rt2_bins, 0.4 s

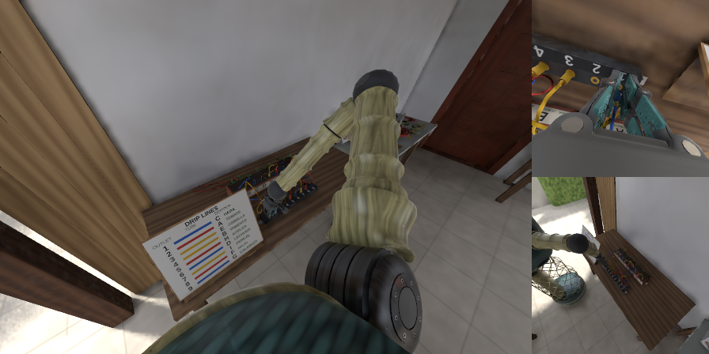R 512 -492 75, 26 -5 -96, 13 99 -1, 12. Base. Head -45 42. Camera 108 -61 857, 53 -53 -66, -71 -70 0

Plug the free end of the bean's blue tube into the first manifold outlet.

0 129 128 126 128 131 128 255 128 128 128 128 128
